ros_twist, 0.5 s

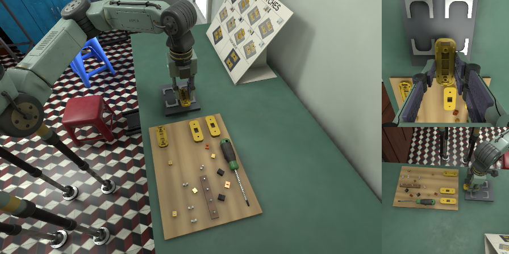R 671 131 79, 0 0 -100, 99 13 0, 31. Camera 651 -358 552, 5 58 -81, 99 -11 -2

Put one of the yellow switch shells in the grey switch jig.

twist: {linear: {x: 0.024, y: 0.094, z: -0.041}, angular: {x: 0.00, y: 0.00, z: 0.00}}
gripper: {position: 0.025}
